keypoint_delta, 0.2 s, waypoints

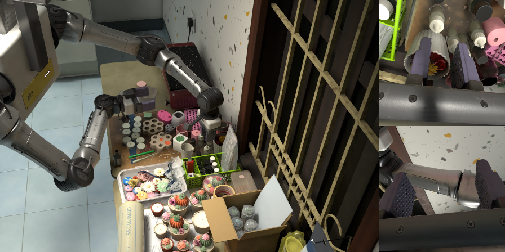R -130 1076 1359, 94 0 34, -34 0 94, 79. L 103 1166 1252, 1 100 0, -44 0 90, 28. Base. Camera 1279, 2 67 74, 100 -3 0

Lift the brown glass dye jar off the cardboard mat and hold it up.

R500501499505499488494499515 L518495595537499525463500478 B500500500
